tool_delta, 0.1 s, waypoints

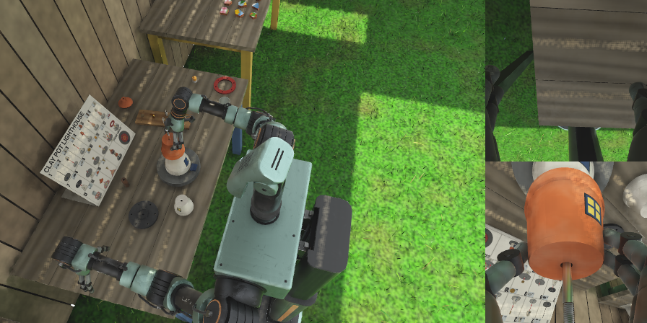R -304 1205 798, -33 92 -21, 51 -1 -86, 68, tips 0 -44 145, 12 42 146, -12 40 146. L -514 1232 265, 0 100 0, 24 0 97, 126, tips 0 75 145, 12 -74 147, -12 -74 147. Base. Camera 1444, 0 87 50, 100 0 0

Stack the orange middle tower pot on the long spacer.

R515500534501500500486t500529494i500478497m500477496 L500499500500500500500 B500500500
